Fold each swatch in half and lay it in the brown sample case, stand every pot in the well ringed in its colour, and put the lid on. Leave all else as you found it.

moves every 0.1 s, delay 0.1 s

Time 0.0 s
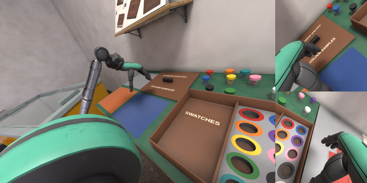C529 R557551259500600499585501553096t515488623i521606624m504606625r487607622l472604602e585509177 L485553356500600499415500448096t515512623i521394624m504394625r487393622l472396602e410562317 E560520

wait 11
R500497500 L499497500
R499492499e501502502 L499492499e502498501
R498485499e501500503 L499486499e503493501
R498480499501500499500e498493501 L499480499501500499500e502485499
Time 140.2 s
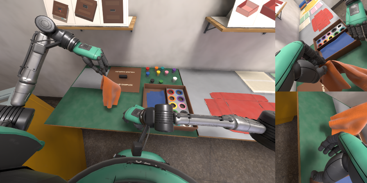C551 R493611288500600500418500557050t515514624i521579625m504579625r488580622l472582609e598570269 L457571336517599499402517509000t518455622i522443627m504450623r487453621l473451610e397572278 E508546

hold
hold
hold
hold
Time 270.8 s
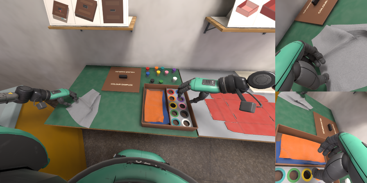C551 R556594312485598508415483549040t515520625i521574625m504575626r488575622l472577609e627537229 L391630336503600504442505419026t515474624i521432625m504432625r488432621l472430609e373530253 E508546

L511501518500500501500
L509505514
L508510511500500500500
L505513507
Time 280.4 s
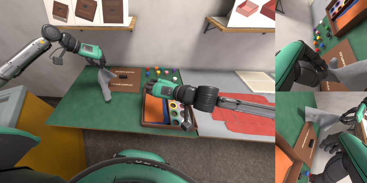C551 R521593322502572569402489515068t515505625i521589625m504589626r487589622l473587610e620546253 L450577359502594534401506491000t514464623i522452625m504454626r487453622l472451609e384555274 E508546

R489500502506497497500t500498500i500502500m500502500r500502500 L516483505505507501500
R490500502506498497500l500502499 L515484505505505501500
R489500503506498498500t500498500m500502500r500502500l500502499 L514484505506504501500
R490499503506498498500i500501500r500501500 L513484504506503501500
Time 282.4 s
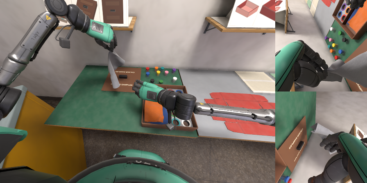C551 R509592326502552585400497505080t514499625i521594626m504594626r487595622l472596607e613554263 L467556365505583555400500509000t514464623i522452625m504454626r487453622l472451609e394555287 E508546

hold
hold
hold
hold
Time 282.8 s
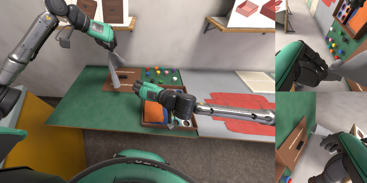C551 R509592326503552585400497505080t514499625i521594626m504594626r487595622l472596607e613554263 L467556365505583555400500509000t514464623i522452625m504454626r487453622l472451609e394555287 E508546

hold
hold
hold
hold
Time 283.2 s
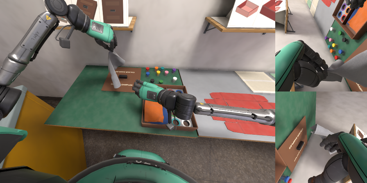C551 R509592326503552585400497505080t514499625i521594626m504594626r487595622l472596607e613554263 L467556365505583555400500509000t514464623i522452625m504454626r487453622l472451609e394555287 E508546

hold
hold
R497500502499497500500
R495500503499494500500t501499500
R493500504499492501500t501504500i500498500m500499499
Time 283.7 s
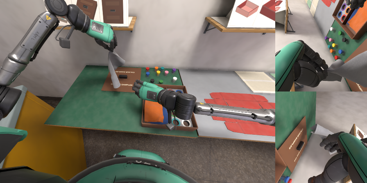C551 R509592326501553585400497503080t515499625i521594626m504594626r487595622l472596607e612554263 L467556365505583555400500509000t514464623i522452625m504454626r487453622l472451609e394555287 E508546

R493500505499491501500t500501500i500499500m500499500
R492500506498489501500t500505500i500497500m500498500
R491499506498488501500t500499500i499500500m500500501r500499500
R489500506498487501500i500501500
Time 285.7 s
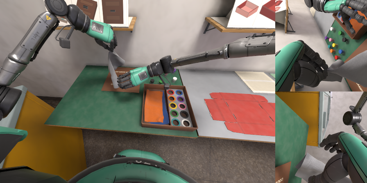C551 R484593340432560543438486423074t515503625i521592626m504592625r487593622l472594608e576520292 L467556365505583555400500509000t514464623i522452625m504454626r487453622l472451609e394555287 E508546

R493499505499493501500t500498500i500501500m500499500e489510505
R496500502499496500500i500501500m500501500e494508503
Rm500501500e497504502
hold
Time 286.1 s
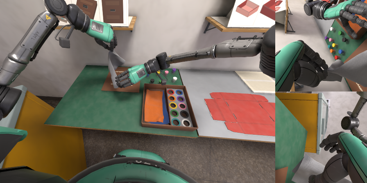C551 R481594341429560536445484418074t515503625i521592626m504592625r487593622l472594608e574523293 L467556365505583555400500509000t514464623i522452625m504454626r487453622l472451609e394555287 E508546

hold
hold
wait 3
R496501502
R492502504
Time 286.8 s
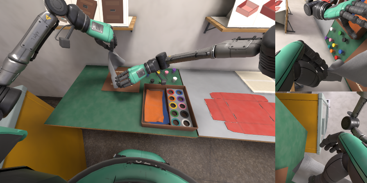C551 R481594342429560536445484418075t515502625i521592626m504592625r487593622l472594608e574523293 L467556365505583555400500509000t514464623i522452625m504454626r487453622l472451609e394555287 E508546

R488504506e493512503
R486505507t500501500i500498500m500498500r500498500l500499500e493518504
R485506508t500504500i500499500m500499500e491520504
R484505508t500501500m500498500l500499500e488518504
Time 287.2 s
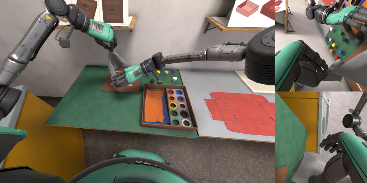C551 R476596344429560536445484418074t515502625i521591626m504591625r487592622l473593608e571527294 L467556365505583555400500509000t514464623i522452625m504454626r487453622l472451609e394555287 E508546

R484505508m500499500r500496500l500498501e487517503
R485505507t500505500i500497500m500498500r500494500l500495501e487517503
R487504506t500501500i500499500m500498500r500498500l500495501
R490503505t500504500i500496500m500495500r500497500
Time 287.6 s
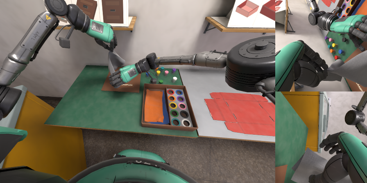C551 R469598348429560536445484418068t515506625i521589626m504589625r487587622l473588609e564536296 L467556365505583555400500509000t514464623i522452625m504454626r487453622l472451609e394555287 E508546

R494502503t500503500i500496500m500495500
hold
R499499500t500503500i500499500m500499500
Rt500509500i500496500m500497500r500495500l500496500
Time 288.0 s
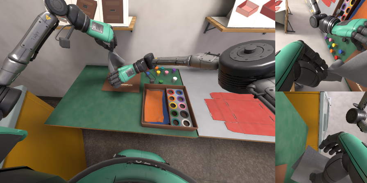C551 R468599349429560536445484418061t515509625i521586626m504585625r487585622l473587609e562537296 L467556365505583555400500509000t514464623i522452625m504454626r487453622l472451609e394555287 E508546

Rt500503500m500495500l500494500
Rt500504500i500496500m500495500r500495500
Rt500503500i500495500m500495500r500495500l500495500
Rm500495500r500495500l500494500
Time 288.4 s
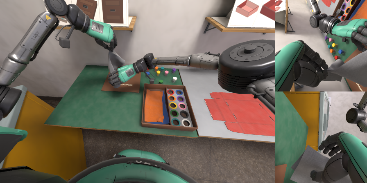C551 R468599349429560536445484418050t515515625i521581626m504579625r487579622l473580609e562536296 L467556365505583555400500509000t514464623i522452625m504454626r487453622l472451609e394555287 E508546

Rt500504500i500495500m500495500r500495500l500494500
Rt500504500i500495500m500495500r500495500l500495500
Rt500504500i500494500m500495500r500495500l500495500
Rt500505500i500494500m500495500r500495500l500495500
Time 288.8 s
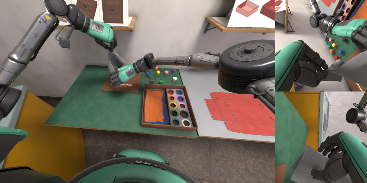C551 R468599349429560536445484418040t515519625i521575626m504574625r487574622l473574609e562536296 L467556365505583555400500509000t514464623i522452625m504454626r487453622l472451609e394555287 E508546

Rt500505500i500494500m500495500r500495500l500495500
Rt500505500i500494500m500495500r500495500l500495500
Rt500505500i500494500m500495500r500495500l500495500
Rt500506500i500494500m500495500r500495500l500495500
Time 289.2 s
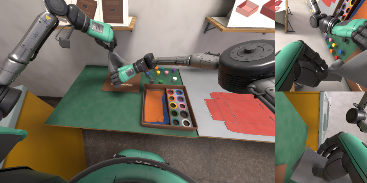C551 R468599349429560536445484418028t515524625i521568626m504567625r487567622l472568609e562536296 L467556365505583555400500509000t514464623i522452625m504454626r487453622l472451609e394555287 E508546

Rt500506500i500494500m500495500r500495500l500495500
Rt500506500i500494500m500495500r500495500l500495500
Rt500506500i500494500m500495500r500495500l500495500
Rt499506500i500494500m500495500r500495500l500495500
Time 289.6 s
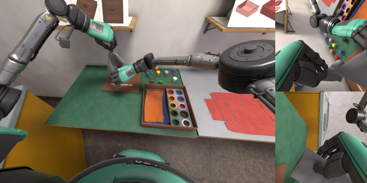C551 R468599349429560536445484418012t516532625i521559626m504560625r487560622l472560609e562536296 L467556365505583555400500509000t514464623i522452625m504454626r487453622l472451609e394555287 E508546

Rt499506500i500493500m500495500r500494500l500495500
Rt500506500i500493500m500495500r500494500l500495500
Rt500506500i500493499m500494500r500494500l500495500
Rt500507500i500493498m500494500r500494500l500495500
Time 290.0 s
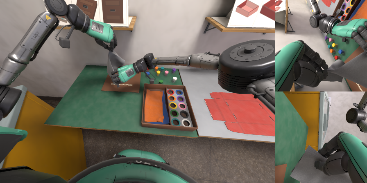C551 R468599349429560536445484418000t515538625i521553626m504555626r487554622l472555609e562536296 L467556365505583555400500509000t514464623i522452625m504454626r487453622l472451609e394555287 E508546

Rt500508499m500494499r500494500l500495500
Ri500496499m500496499
Rt501512495i499492497m500497498
Rt502519493i498488496m500496498
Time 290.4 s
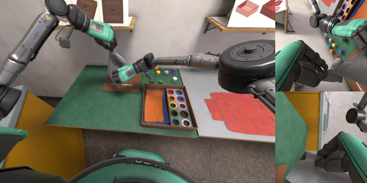C551 R468599349429560536445484418000t514539626i522552626m504551626r487547622l472550609e562536296 L467556365505583555400500509000t514464623i522452625m504454626r487453622l472451609e394555287 E508546

Rt503524490i498486494m501494497
hold
hold
hold
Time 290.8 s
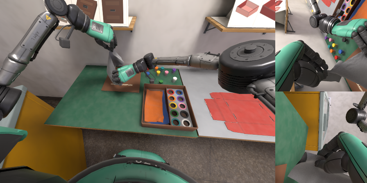C551 R468599349429560536445484418000t514540625i521551626m505551626r487547622l472549609e562536296 L467556365505583555400500509000t514464623i522452625m504454626r487453622l472451609e394555287 E508546

hold
Rm500494497
hold
hold
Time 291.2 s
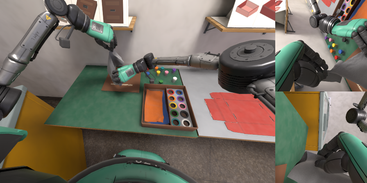C551 R468599349429560536445484418000t514540625i521552626m504551626r487547622l472549609e562536296 L467556365505583555400500509000t514464623i522452625m504454626r487453622l472451609e394555287 E508546

Rt503523491
hold
hold
hold
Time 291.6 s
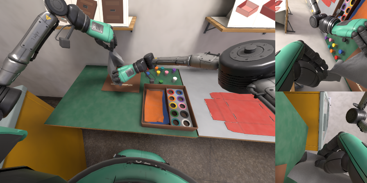C551 R468599349429560536445484418000t514540625i521552626m504551626r487547622l472549609e562536296 L467556365505583555400500509000t514464623i522452625m504454626r487453622l472451609e394555287 E508546

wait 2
R501500498500502502500 L501502500499500500500
R502500496499505503500 L502504500
R502500494499506504500 L503505500498500501500
R502500493499506504500 L503505501
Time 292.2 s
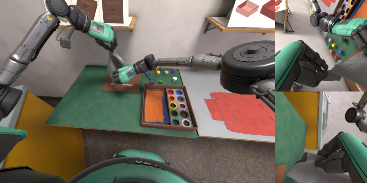C551 R468599348429559539442482421000t514540625i521552626m504551626r487547622l472549609e566537295 L468558365505584554400500509000t514464623i522452625m504454626r487453622l472451609e395555287 E508546

R502501493499507505500 L503506501498500500500
R502501493499508505500 L502508501498500500500
R503502492498508505500 L503508500498500500500
R503501491498509504500 L503508500498500500500
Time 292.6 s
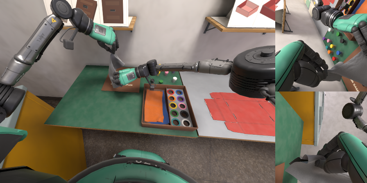C551 R469599346429555545436478426000t514540625i521552626m504551626r487547622l472549609e572539294 L469560365505585552400500509000t514464623i522452625m504454626r487453622l472451609e396556288 E508546

R503501491498509504500 L504508501498500500500
R503500491498510504500 L504508501497500500500
R503501490496510504500 L504508500497500501500
R503500490496510504500 L504509500497500501500
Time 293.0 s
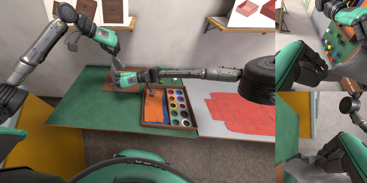C551 R470599342433553552429472436000t515540625i521552626m504550626r487547622l472549609e580543291 L470564366505587549400500509000t514464623i522452625m504454626r487453622l472451609e397557289 E508546

R503501490496510503500 L504509500498500500500
R503500490496511503500 L505510500497500500500
R503499490495511503500 L505510500497500500500
R503499490494511502500 L505510500497500500500
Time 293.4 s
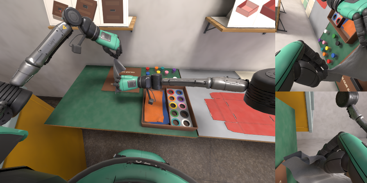C551 R471600339439553559421465449000t515540625i521552626m504550626r487547622l472549609e587549287 L472568366504589546400500509000t514464623i522452625m504454626r487453622l472451609e398558290 E508546

R503499491494511501500 L505511500497499500500
R503499490493511500500 L505511500497500501500
R503499490493510500500 L505511499497500501500
R503498490492510500500 L505511499497500500500
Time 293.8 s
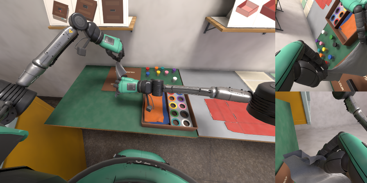C551 R473600335448558563415460465000t515540625i521552626m504550626r487547622l472549609e592555282 L474572366503591542400500509000t514464623i522452625m504454626r487453622l472451609e400559291 E508546

R504498491492510499500 L506511499497500500500
R503497491491509498500 L506511498497500500500
R503497491491508497500 L506511498497500500500
R504497492491508497500 L506512498496500500500
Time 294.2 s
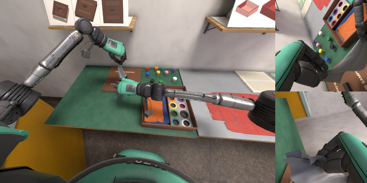C551 R474599330458567562410459484000t515540625i521552626m504550626r487547622l472549609e594559279 L477577365503593537400500509000t514464623i522452625m504454626r487453622l472451609e402561291 E508546

R504497492491507496500 L506512498496500501500
R504497492490506496500 L506511497497500501500
R503496492490505495500 L506510497497500500500
R504496493490505495500 L506510497497500500500
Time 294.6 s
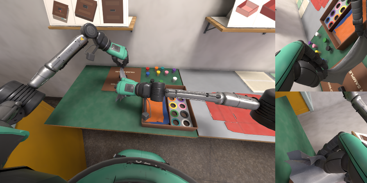C551 R477598327468577555407463498000t515540625i521553626m504550626r487547622l472549609e595556280 L479582364502595532400500509000t514464623i522452625m504454626r487453622l472451609e404562292 E508546

R503495493490504495500e498484507 L505510498497500500500
R504495494489503495500e498482507 L505509498497500500500
R504495494490502494500 L506509497497500500500
R504494494490501494500 L506508497497500500500
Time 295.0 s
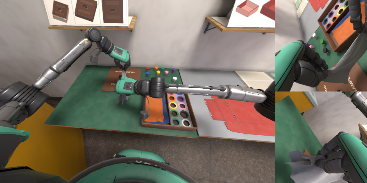C551 R478597324476585547405469507000t515541625i521553626m504550626r487547622l472549609e594551282 L481586363502596529400500509000t514464623i522452625m504454626r487453622l472451609e406563292 E508546

R503494494490501494500 L506508496
R503494494491501494500 L505507496498500501500
R503495494491500494500 L505507495497500501500
R504495494491499494500 L505506495497500500500
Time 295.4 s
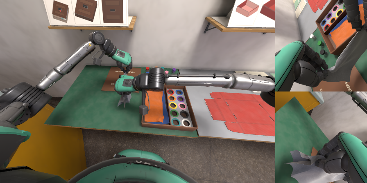C551 R481595321485593534403480513000t515541625i521553626m504550626r487547622l472549609e592540286 L484590361502597525400499509000t514464623i522452625m504454626r487453622l472451609e407565293 E508546

R504495494491498494500 L506506495497500500500
R503497493492498494500 L505506495498500500500
R503500494493498495500 L504505495498500500500
R503503495493498495500 L504505495498500500500
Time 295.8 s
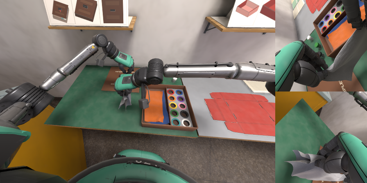C551 R482594319492597523401488512000t515541625i521553626m504551626r487547622l472549609e591536287 L486592359502598521400500509000t514464623i522452625m504454626r487453622l472451609e408566293 E508546

R503504496494498495500 L504504496498500500500
R503504496494498496500 L504504496498500500500
R503503496495498496500 L503503496
R502503497495498496500e494496503 L503503496499500500500
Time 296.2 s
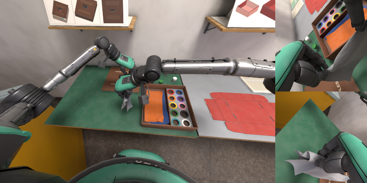C551 R484595317498599514401496510000t515541625i521553626m504551626r487547622l472549609e589535288 L487594358502598518400500509000t514464623i522452625m504454626r487453622l472451609e409566293 E508546

R501501498
hold
hold
hold
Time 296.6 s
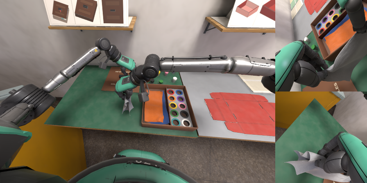C551 R484596316501600510400500509000t515541625i521553626m504551626r487547622l472549609e588534288 L488595357502598517400500509000t514464623i522452625m504454626r487453622l472451609e409567293 E508546

hold
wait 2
R502503499 L503503500
R505507499 L506506500
R507509499 L508509500
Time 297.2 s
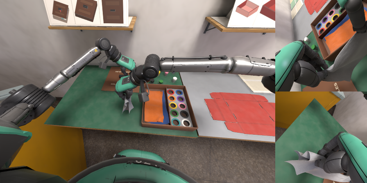C551 R485597316501599510400500509000t515541625i521553626m504551626r487547622l472549609e588534288 L488595357502598518400500509000t514464623i522452625m504454626r487453622l472451609e409567293 E508546

R507509499 L508509500
R508510499 L509510500
R509510499 L510510500
R510510499 L511510500
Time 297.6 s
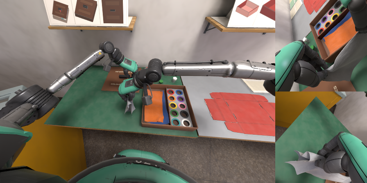C551 R487601315501600510400500509000t515541625i521553626m504551626r487547622l472549609e590536287 L491599357502598517400500509000t514464623i522452625m504454626r487453622l472451609e411568293 E508546

R511510499 L512509500
R512510499 L513509500
R513509499 L515508499
R515508499 L516507499
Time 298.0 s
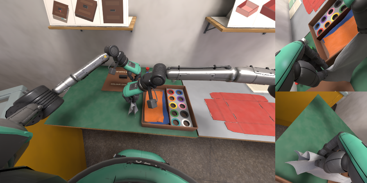C551 R492605315501600510400500509000t515541625i521553626m504551626r487547622l472549609e593538285 L496603357502598517400500509000t514464623i522452625m504454626r487453622l472451609e415570294 E508546

R515507498 L517505498
R517506498 L518505498
R518505498e513499490 L520504498
R520504498e514498489 L521504499
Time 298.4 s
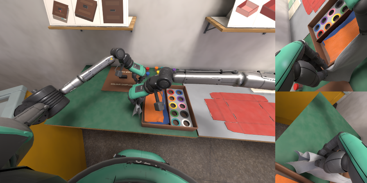C551 R499608314501599510400500509000t515541625i521553626m504551626r487547622l472549609e600540280 L504606356502599517400500509000t514464623i522452625m504454626r487453622l472451609e421572296 E508546

R520504498e513499489 L521504498
R520505498 L520506498
R519506498 L520506498
R519507498 L520508498500500500500
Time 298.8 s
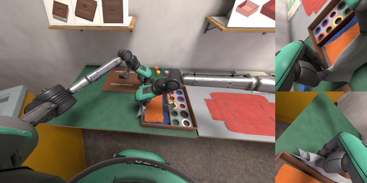C551 R506610314500599510400500509000t515541625i521553626m504551626r487547622l472549609e604539277 L512608356501599517400500509000t514464623i522452625m504454626r487453622l472451609e425572297 E508546

R518509498 L519510498
R518510499 L519511498
R517511499 L518511498
R516512499 L517511498
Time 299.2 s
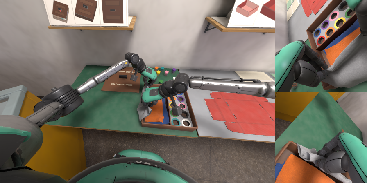C551 R514613313501600510400500509000t515541625i521553626m504551626r487547622l472549609e609541272 L520612355501599517400500509000t514464623i522452625m504454626r487453622l472451609e431573298 E508546

R515512498 L516512498
R514512499 L516512498
R513512499 L515512499
R513512499 L514512498
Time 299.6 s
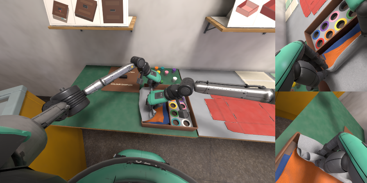C551 R520618312500600510400500509000t515541625i521553626m504551626r487547622l472549609e612543268 L527617354501599517400500508000t514464623i522452625m504454626r487453622l472451609e437575299 E508546

R512512499 L513512498
R511512499e504500495 L513511499
R511511499 L513510499
R510510499 L511509499
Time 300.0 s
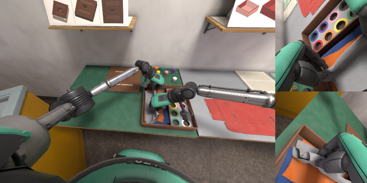C551 R525623312500600510400500509000t515541625i521553626m504551626r487547622l472549609e613544265 L532622354501599517400500509000t514464623i522452625m504454626r487453622l472451609e442576298 E508546

R509510498 L511508498
R508509499 L509508498
R507509500 L509508499
R506509500 L507508500
